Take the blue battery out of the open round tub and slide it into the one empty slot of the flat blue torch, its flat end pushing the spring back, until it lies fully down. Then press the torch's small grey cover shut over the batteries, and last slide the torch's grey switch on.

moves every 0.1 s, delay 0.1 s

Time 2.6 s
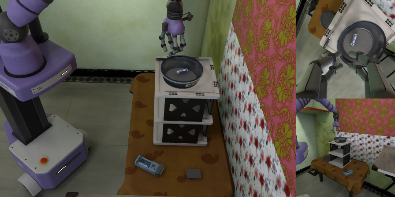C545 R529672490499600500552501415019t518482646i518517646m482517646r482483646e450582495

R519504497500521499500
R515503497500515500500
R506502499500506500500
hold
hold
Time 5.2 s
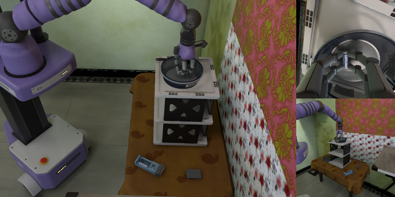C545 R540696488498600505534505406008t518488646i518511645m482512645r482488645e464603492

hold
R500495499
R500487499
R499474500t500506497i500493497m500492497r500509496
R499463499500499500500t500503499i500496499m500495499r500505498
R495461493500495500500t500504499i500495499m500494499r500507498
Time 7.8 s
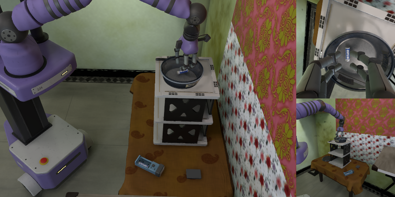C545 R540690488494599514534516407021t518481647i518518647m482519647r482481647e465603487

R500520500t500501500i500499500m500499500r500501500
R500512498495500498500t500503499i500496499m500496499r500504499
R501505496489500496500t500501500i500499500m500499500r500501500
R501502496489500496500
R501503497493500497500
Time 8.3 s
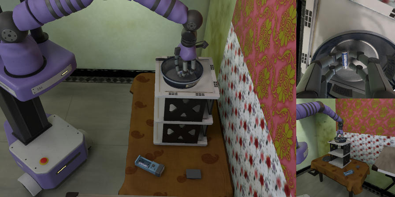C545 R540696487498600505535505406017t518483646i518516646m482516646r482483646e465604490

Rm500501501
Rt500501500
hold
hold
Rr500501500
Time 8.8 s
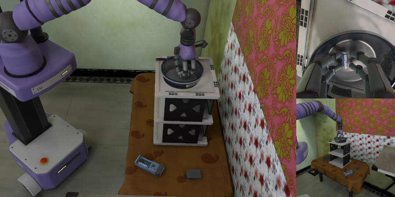C545 R541696486500600500535500406018t518483647i518517646m482516646r482483646e464603493

hold
Rt500504500i500497500m500497500r500504500
Rt500505500i500496500m500496500r500505500
Rt500505500i500496500m500496500
Rt500505500i500495500m500496500r500505500
Rt500502499i500497499m500497499r500503499
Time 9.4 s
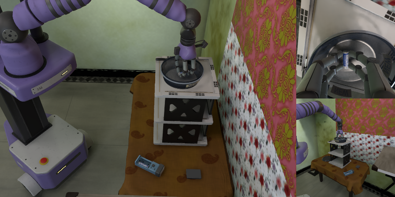C545 R541696486500600500535500406012t518487647i518515647m482514647r482486647e464603493

Rt500505498i500492497m500492497r500507497
Rt500507497i500489496m500490496r500510496
Ri500490496r500509496
Rt500506497
hold
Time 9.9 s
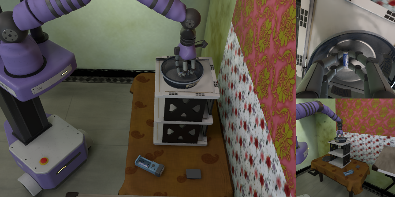C545 R541696486500600500535500406010t518488647i518513646m482513646r482487646e464603493

hold
hold
R500499500
R500497500
R500493500
R500490500
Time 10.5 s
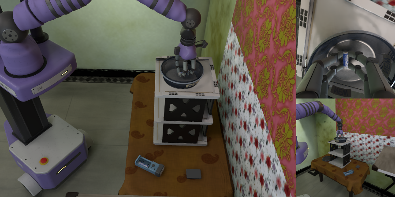C545 R541696486500600500535500406010t518488646i518513646m482513646r482487646e463603493

R500488500
R500487500
R499491500
hold
hold
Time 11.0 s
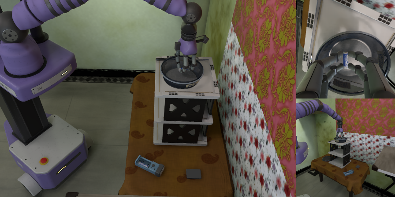C545 R541690486500600500535500406010t518488646i518513646m482513646r482487646e462601493

hold
R500480500
R499463498500498500500
R492466488500492500500
R486479478500484500500
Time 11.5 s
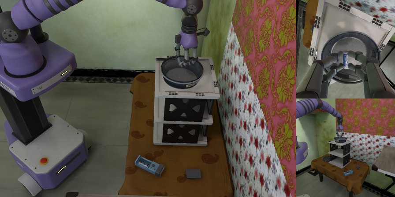C545 R540680485500600500538500407009t518488646i518513646m482513646r482487646e461597492

R480489468500477500500
R475496461501472500500e486474481
R473500457501470500500e486476478
R473501457501469500500
R473501458501469500500
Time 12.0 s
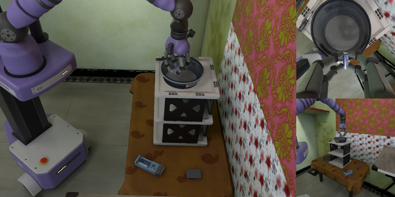C545 R526677462500600502581501441009t518488646i518513646m482513646r482487646e452580480

R474501458501469499500
R474503460501469499500
R475507463500470500500
R478515468500469500500
R482523474501469500500
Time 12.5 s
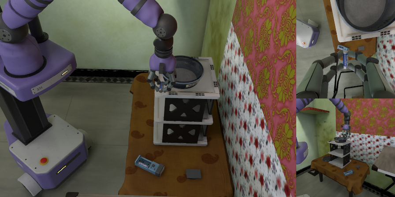C545 R512681441500600503600500496009t518488646i518513646m482513646r482487646e446574464

R484533481501469501500
R487540487501469501500
R488545491501470501500
R489547492500470500500
R489547493500469500500
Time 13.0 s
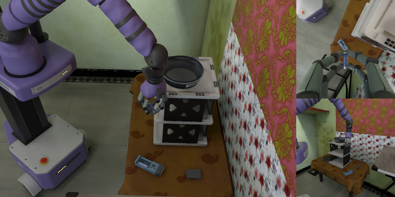C545 R505703433497600504585501552009t518488646i518513646m482513646r482487646e450583451

R489547493501469500500
R489548492501470501500e511529482
R490544493501472501500e511529485
R494526496501483500500e506517491
R498508498500494499500e501505497
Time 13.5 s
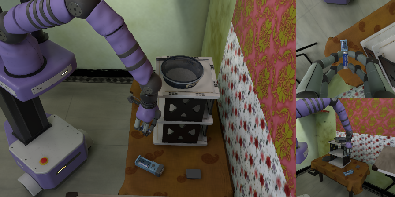C545 R500726430493600504550500587009t518488646i518513646m482513646r482487646e455596443

hold
hold
hold
hold
R500501500
R500505500e500505500
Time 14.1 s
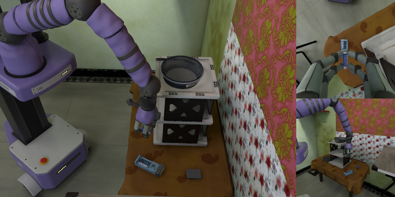C545 R500727430494600503548500588009t518488646i518513646m482513646r482487646e456597442

R500510500e500511500
R499515501e500516500
R500520501e500520500
R500525500e501524500
R500525500e502524500
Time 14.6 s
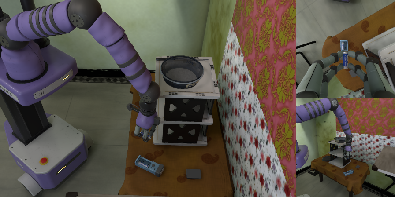C545 R500735430494600503548500588009t518488646i518513646m482513646r482487646e456604442

R500520500e500520500
R500519500e500520500
R500520500e500521500
R500520500e500521500
R500520500e500521500
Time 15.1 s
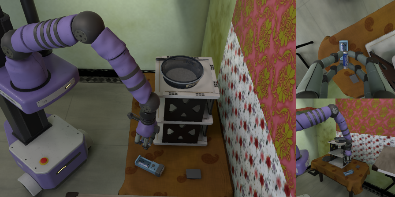C545 R500749430494600503548500588009t518488646i518513646m482513646r482487646e456619442

R499520500e500521500
R499520500e500521500
R500520500e500521500
R500521500e500521500
R500521500e500521500
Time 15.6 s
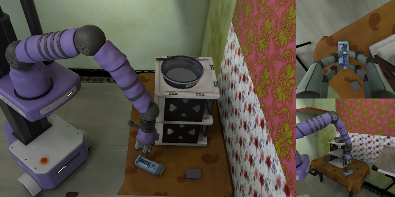C545 R500759430494600503548500588009t518488646i518513646m482513646r482487646e456629442

R500520500e500521500
R500520500e500521500
R500520500e500521500
R500518500e499519500
R500513500t500506498r500508497e498515501
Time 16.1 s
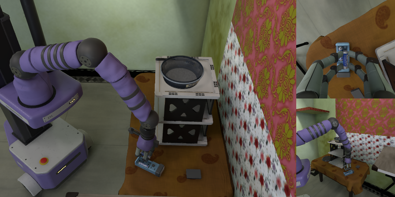C545 R500771430494600503548500588009t518488646i518513646m482513646r482487646e456640442

R500507500e499509501
hold
hold
hold
hold
hold
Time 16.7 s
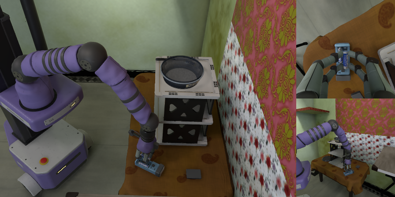C545 R500774430494600503548500588009t518488646i518513646m482513646r482487646e456645443

R499504500
R499509500
R499510499
R500509499
R500507499
R499505500
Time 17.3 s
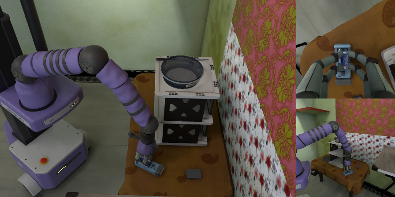C545 R500778429494600503548500588009t518488646i518513646m482513646r482487646e457648442

hold
R500500500
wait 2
R500500500
R500501500
R500502500501499500500
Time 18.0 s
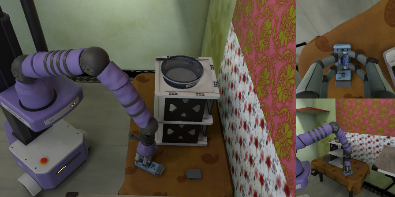C545 R499779429494600503548500588009t518488646i518513646m482513646r482487646e457649442

Rt500504498i500493497m500493497r500505498
R500500500500500500500t500501499i500498499m500497499r500502499
Rt500499500i500501500m500501500r500499500
R500500500t500499500m500502500r500499500
Rt500498500i500502500m500502500r500499500
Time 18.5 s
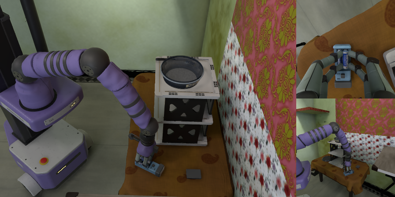C545 R499780430494600504548500588012t518486646i518514646m482514646r482486646e457649441

Rt500497500i500503500m500503500r500497500
Rt500496500i500504500m500504500r500496500
hold
hold
hold
hold
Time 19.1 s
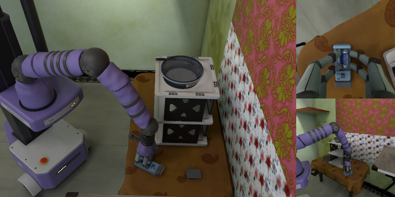C545 R500780430494600504548500588020t518482646i518518646m482518646r482482646e457649441

R500499500r500499501
R500498500
R500493499502500499500
R500488498504501498500
R500491498504501498500
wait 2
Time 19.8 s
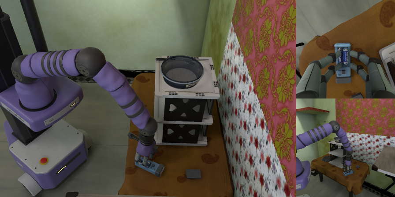C545 R500776429496600508548494587020t518482646i518518646m482518646r482481647e454647437

hold
R500500500500500501500t500502500i500498500m500498500r500503499
R500500500501500502500t500504500i500496500m500496500r500506499
R500501501501500502500t500504500r500505500
R500501500501500502500t500504500i500496500m500496500r500504500
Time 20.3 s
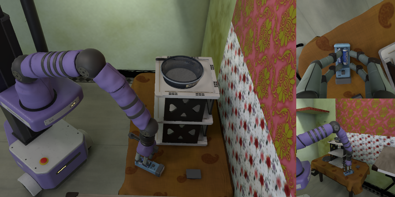C545 R500776429494599509548495587014t518485646i518515646m482515646r482486646e455648437

R500501500501500502500t500504500i500496500m500496500r500504500
R500501500501500502500t500504500i500496500m500496500r500505500
R500500500501499502500t500504500i500496500m500496500
R501500500t500504500i500496500m500496500r500505500
R500504500500500500500t500504500i500496500m500496500r500505500
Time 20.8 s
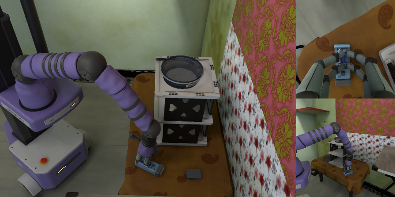C545 R500777429491599511548495588003t518491646i518510646m482510646r482491647e455650437

R499507501499501498500t500504500i500496500m500496500
R499507501498501496500t500503500i500495500m500496500r500503500
R499506501497500494500t500505498i500492497m500492497r500509496
R499509500498500494500i500491496m500492496
R499512500500500494500t500504498
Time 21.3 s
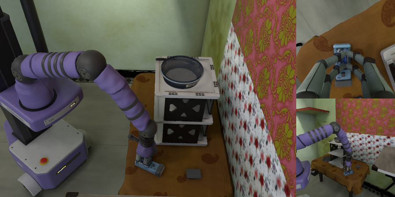C545 R500779429498600508548494587000t519495646i518509647m482507646r482494647e455649437

R498514500501500495500
R498514501501501495500
hold
R499510500
hold
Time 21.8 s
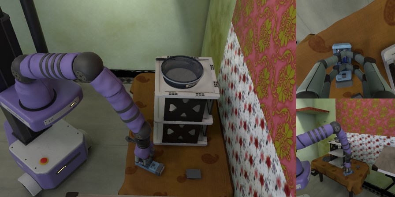C545 R500781430506599509548489587000t519495646i518508646m482508646r482494646e453649434

Ri500492497
hold
R499507498t500503499i500493497m500493498r500508497
R499491498t500494500i500501499m500501499r500499499
R503474498499499500500t500478502i500518501m500518502r500481501
R517469496498496497500t500473501i500529501m500529501r500469501
R532478493497493495500t500474500i500527501m500527501r500472501
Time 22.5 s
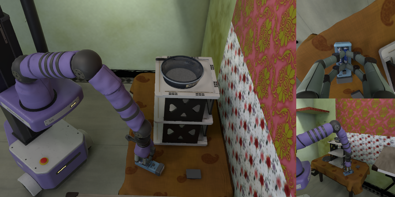C545 R501774429506599508547490588019t519482647i518516646m482516647r482485647e451643435

R544489490496490494500
R552495488495488492500
R555498487495488491500
R556498487494488490500
R556498487494487490500
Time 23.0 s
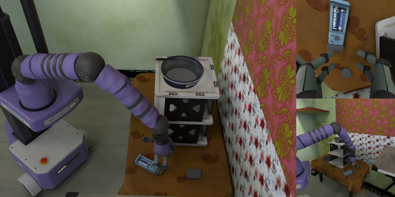C545 R525769423517598504529491595060t519462646i518538647m482538647r482463647e455651435

R555498487494487490500
R554499487494488490500
R552499488495489491500
R533499492497493494500
hold
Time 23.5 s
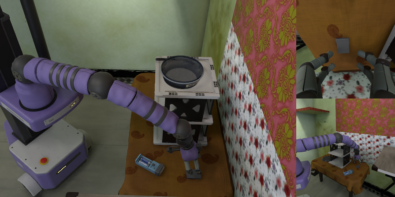C545 R558768416534594500504499600061t519462646i518538647m482538647r482463647e463677436

hold
hold
R499514499
R498528498
R498530499500501500500
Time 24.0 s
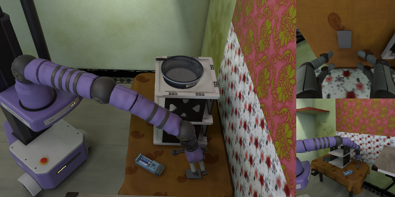C545 R558773415535594499503500600061t519462646i518538647m482538647r482463647e463682436

R499523499
R499518500
R499514500
R500507500
hold
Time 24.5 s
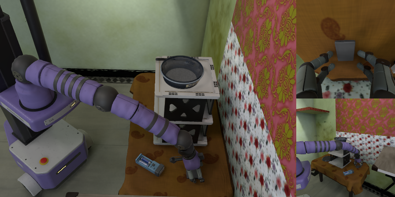C545 R558783415536593499504500600061t519462646i518538647m482538647r482463647e463689437

Rt500506500i500494500m500494500r500506500
Rt500511500i500489500m500489500r500510500
Rt500503500i500495500m500495499r500505499
Rt500510498i500483497m500485497r500515496
Rt500517495i500474492m500476492r500525492
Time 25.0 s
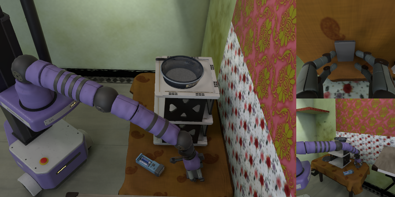C545 R558783415536593499504499600048t519468646i518532646m482530646r482470646e463690437

Rt500520494i500472491m500474491r500526491
Rt500520495i500474492m500482494r500518494
Rt500519495i500476493m500495499r500506499
Rt500515497i500481496m500503503r500497503
Rt500512498i500485497m500507504r500493504
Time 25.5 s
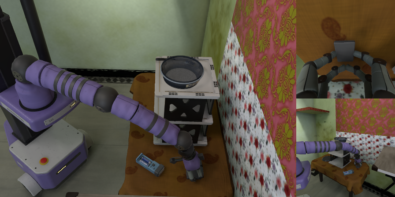C545 R558783415536593499504500600040t518471646i518527645m482507640r482494640e463690437

Rt500510499i500488498m500509504r500491504
Rt500509499i500490499m500508503r500491503
Rt500507499i500492499m500507502r500493502
Ri500493499m500505502r500495502
R499500501t500506499i500494499m500505501r500495501
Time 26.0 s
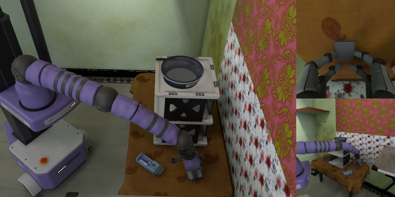C545 R558783415536593499504500600041t518471647i518528647m482517645r482483645e463690437

R499495501t500505499m500504501
R499484500i500495499
R499469500r500498500
R490467503500504500500m500502500
R475476507500510501500t500504499
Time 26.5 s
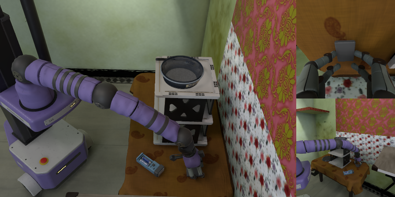C545 R557774415536593498505500600042t518471647i518529647m482522646r482478646e462676436

R461487510500516501500e493439512
R451495513501520501500e494443522
R444499515501522502500
R442500515501523503500
R442501515501523503500i500495499
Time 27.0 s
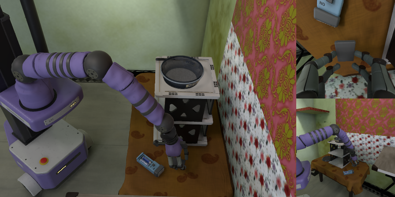C545 R532769421532594487538499592042t518471647i518529647m482524646r482478646e459646448

R442501515501522503500
R448504514501520502500
R459511511500516502500
R473514507500511502500r500499501
R488508503
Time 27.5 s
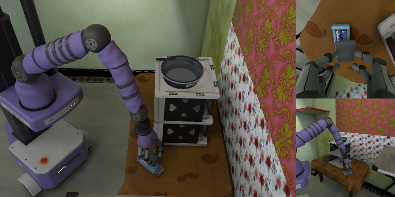C545 R505772428523595478569500572042t518471647i518529647m482524646r482477646e459639463

R497502500500501501500
hold
hold
hold
R500507501503500502500
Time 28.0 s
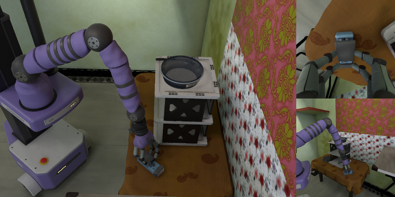C545 R504773428522595478571500570042t518471647i518529647m482524646r482476647e459639463

R500513500504500504500
R500510498503500503500
R501503499501500500500
R501501500497501496500
R500502502494501494500
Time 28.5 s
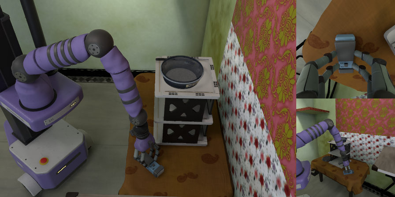C545 R504777428519596481571500570042t518471647i518529647m482524646r482476647e460643460

R499503501495501495500
R499503500497501497500
R499503501
R500503501
hold
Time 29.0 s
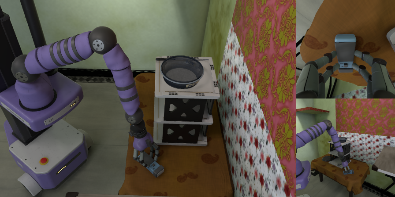C545 R504778428525594475572500569042t518471647i518529647m482524646r482476647e462644466

hold
R499501500
hold
hold
R498501499500494500500
R498501498500488500500
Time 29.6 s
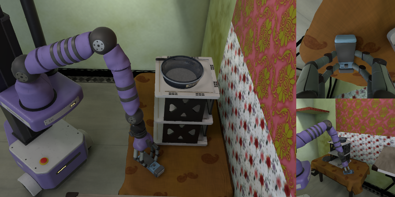C545 R504779428525593475571499570042t518472647i518530647m482524646r482476647e461644464

R497501497500486500500
R497500497500485500500
R497500496500484500500
R498501496500485500500
R499500497500485500500
